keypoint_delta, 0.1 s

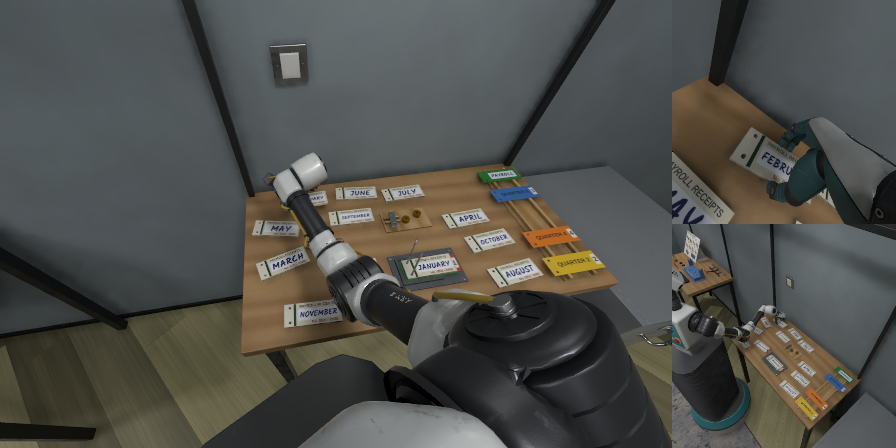R -95 624 613, 0 100 0, -19 0 98, 52, tips 15 12 124, 24 79 126, 7 79 125, -10 40 60, -21 39 54. Base. Head -34 49. Camera 659, 1 78 63, 100 -1 0

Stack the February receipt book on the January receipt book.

R500500500497500515503500486t501508499i500495500m500496499r500501498l500501498 B500500500 E500500
